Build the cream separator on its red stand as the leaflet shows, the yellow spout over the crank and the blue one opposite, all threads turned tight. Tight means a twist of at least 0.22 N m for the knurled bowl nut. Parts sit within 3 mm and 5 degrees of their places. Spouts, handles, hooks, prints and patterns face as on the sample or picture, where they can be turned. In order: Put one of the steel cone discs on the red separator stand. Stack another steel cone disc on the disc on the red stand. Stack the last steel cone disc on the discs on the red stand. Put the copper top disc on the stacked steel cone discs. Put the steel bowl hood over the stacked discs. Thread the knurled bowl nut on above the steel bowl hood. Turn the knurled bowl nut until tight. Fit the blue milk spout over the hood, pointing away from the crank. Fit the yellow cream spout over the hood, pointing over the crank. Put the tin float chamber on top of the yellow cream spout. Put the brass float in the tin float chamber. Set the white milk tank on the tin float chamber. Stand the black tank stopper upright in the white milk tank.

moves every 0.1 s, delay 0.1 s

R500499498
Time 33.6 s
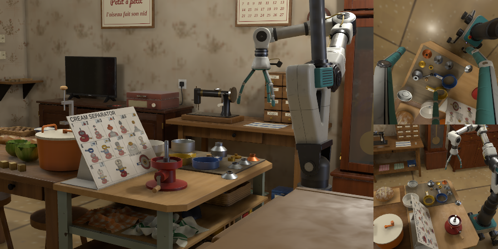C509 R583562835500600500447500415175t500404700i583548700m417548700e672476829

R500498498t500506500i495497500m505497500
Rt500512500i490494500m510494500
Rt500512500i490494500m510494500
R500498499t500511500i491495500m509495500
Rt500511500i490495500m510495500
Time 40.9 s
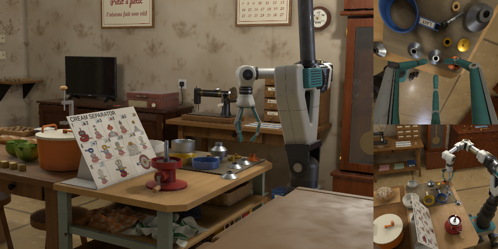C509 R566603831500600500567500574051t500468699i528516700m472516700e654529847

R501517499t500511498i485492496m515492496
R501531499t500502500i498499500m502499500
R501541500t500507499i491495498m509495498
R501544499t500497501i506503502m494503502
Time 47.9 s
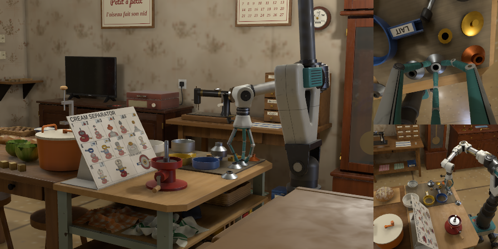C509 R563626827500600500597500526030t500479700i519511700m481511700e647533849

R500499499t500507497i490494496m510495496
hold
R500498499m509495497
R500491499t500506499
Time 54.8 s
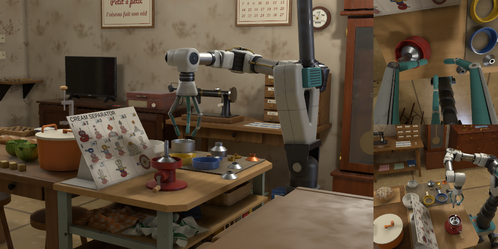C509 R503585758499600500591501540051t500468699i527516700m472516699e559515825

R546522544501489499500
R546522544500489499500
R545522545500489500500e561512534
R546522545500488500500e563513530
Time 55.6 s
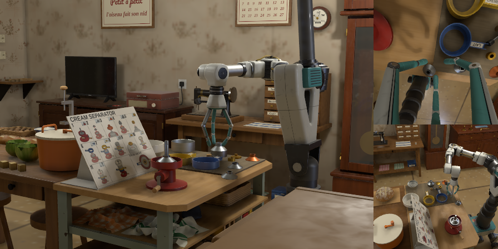C509 R533601789499600500577501563051t500468699i528516700m472516699e597524848

R545525544500489499500
R544525542501490500500
R538525536501493500500
R530524529501496500500
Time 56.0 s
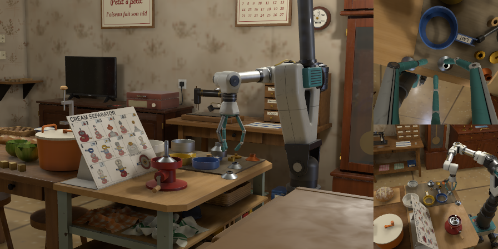C509 R548609804500600500569501573051t500468699i528516700m472516699e620529852

R519521518
R510516510
R505510503
R501506500
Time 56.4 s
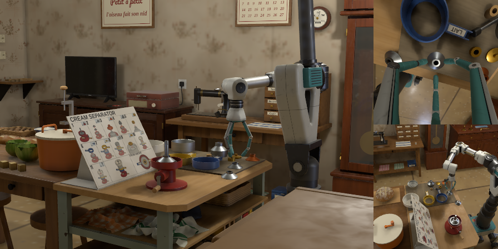C509 R555616811500600500567500574051t500468699i528516700m472516699e632532852

hold
hold
R500499499
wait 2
R501508498i499499500e502499500
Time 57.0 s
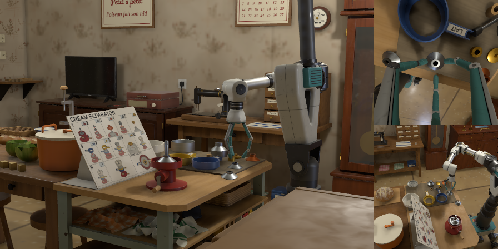C509 R555618811500600500567500574051t500468699i528516700m472516699e633533851

R501516498t500505499i492495498m507496498
R501521498t500502500i498499500m502499500
R500518499t500503499i496498499m504498499
R500512499t500510498i487493497m512493497
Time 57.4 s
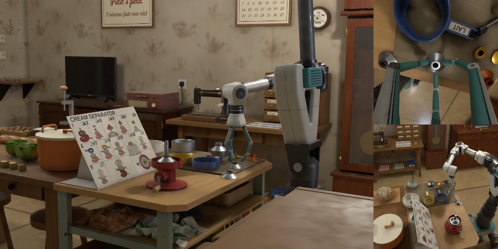C509 R555623811500600500567500574043t500471699i523513699m476514699e632533852

Rt500502500i497498500m502498500
R500501498t500498502i505503502m496502502
Ri510505503
Ri505503501
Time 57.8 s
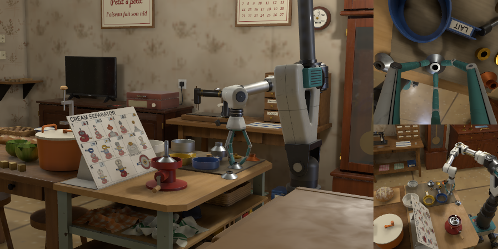C509 R555625811500600500567500574039t500473699i522513699m477513699e632534852

hold
Rt500506500i495497500m504498500
R500499499
R500500499t500506500i495497500m505498500
Rt500506500i495497500m504498500
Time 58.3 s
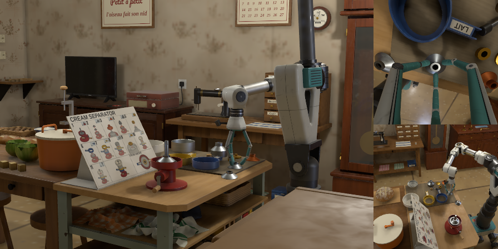C509 R555625811500600500567500574035t500477700i521512700m479512700e632534852

Rt500506500i495497500m504497500
Rt500500499i495497500m504497500
Rt500505498i494496497m505497498
Rt500508497i490494496m509495497
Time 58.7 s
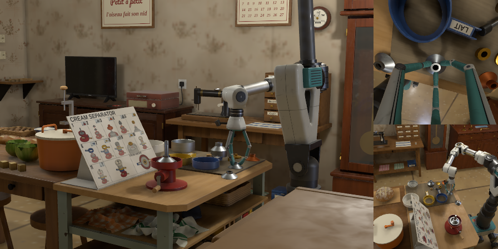C509 R555625811500600500567500574028t500480699i518510701m482510700e631534852

hold
hold
R500495498
R500488498
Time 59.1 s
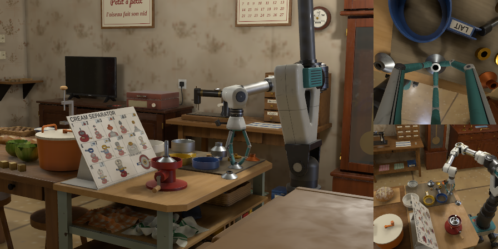C509 R555625811500600500567500574024t500482699i516509699m483510699e631534852

R496476494
R488465487t500508498i490494497m509494497
R478459476t500509497i489493496m510493496
R468459466t500510498i487493496m511492496
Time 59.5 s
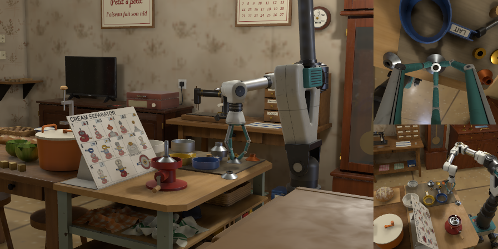C509 R553618809500600500567500574023t500483699i515509699m484510699e630533852

R461462459t500511497i486492495m513492495e442486498
R456467454t500512496i485491494m514491494e434485494
R454470452t500513496i484490494m516490494e432486490
R454473451i483489493m517490494e432488485
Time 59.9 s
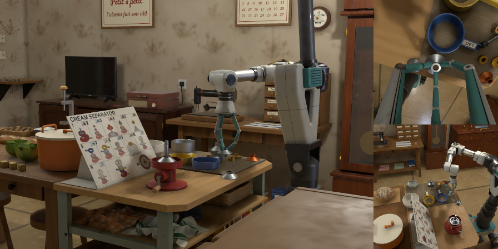C509 R540606796500600500567500574022t500484699i515509699m484510699e612528851

R454474451e433488480
R454474451e437487477
R454474450e439487473
R454475450e441488469
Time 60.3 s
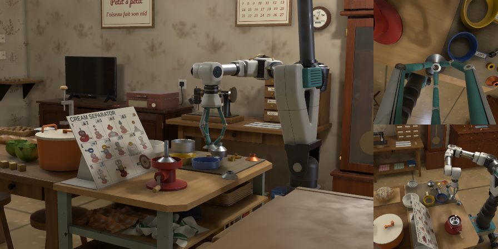C509 R524597780500600500567499574022t500484699i515509699m484510699e588523845

R454475451e444488466
R453475451e447487463
R453475451
R454475451
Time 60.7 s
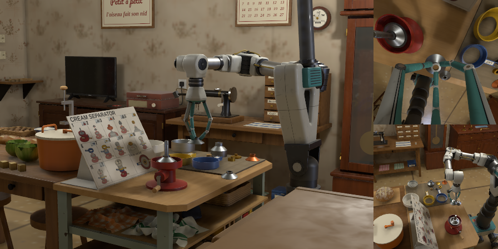C509 R509589764500600500567499574022t500484699i515509699m484510699e568519833

R454476451
R454477450
R456481453
R461486457
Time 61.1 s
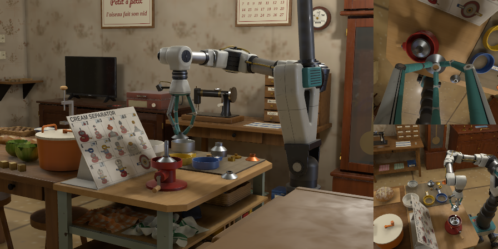C509 R493581748501600500567499574022t500484699i515509699m484510699e552515817

R470494467
R480501478
R490506488
R496506495
